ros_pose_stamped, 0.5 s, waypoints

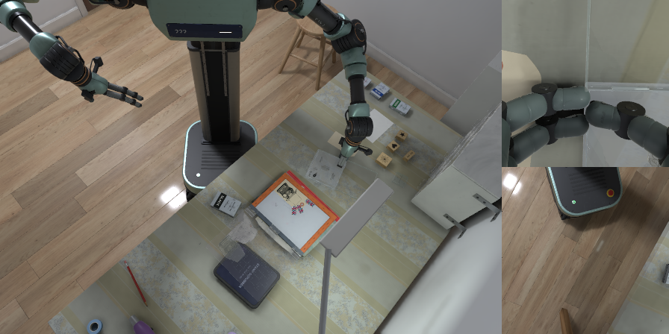R 295 -287 326, -19 28 -94, 21 95 24, 126, tips 0 -90 136, 12 90 136, -12 90 136. L 322 520 2, 1 0 -100, 88 -48 1, 0, tips 0 9 129, 12 -5 131, -12 -5 131. Camera 1002 114 1242, -46 3 -89, 0 100 3
right_pose: {position: {x: 0.2955, y: -0.2871, z: 0.3259}, orientation: {x: -0.092, y: -0.981, z: -0.131, w: 0.110}}
right_gripper: {position: 0.1261}
right_thumb: {thumb_x: 0.0000, thumb_y: -0.0897, thumb_z: 0.1355}
right_index: {index_x: 0.0115, index_y: 0.0902, index_z: 0.1361}
right_middle: {middle_x: -0.0115, middle_y: 0.0902, middle_z: 0.1361}
left_pose: {position: {x: 0.3222, y: 0.5199, z: 0.0019}, orientation: {x: 0.860, y: 0.511, z: 0.002, w: 0.002}}
left_gripper: {position: 0.0000}
left_thumb: {thumb_x: 0.0000, thumb_y: 0.0089, thumb_z: 0.1291}
left_index: {index_x: 0.0115, index_y: -0.0051, index_z: 0.1305}
left_middle: {middle_x: -0.0115, middle_y: -0.0046, middle_z: 0.1305}

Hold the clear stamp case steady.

right_pose: {position: {x: 0.2670, y: -0.2552, z: 0.2698}, orientation: {x: -0.162, y: -0.939, z: -0.217, w: 0.214}}
right_thumb: {thumb_x: 0.0000, thumb_y: -0.0905, thumb_z: 0.1349}
right_index: {index_x: 0.0115, index_y: 0.0902, index_z: 0.1363}
right_middle: {middle_x: -0.0115, middle_y: 0.0902, middle_z: 0.1363}
left_pose: {position: {x: 0.2774, y: 0.4737, z: 0.0016}, orientation: {x: 0.839, y: 0.544, z: -0.004, w: 0.006}}
left_thumb: {thumb_x: 0.0000, thumb_y: 0.0042, thumb_z: 0.1263}
left_index: {index_x: 0.0115, index_y: -0.0014, index_z: 0.1285}
left_middle: {middle_x: -0.0115, middle_y: -0.0011, middle_z: 0.1287}
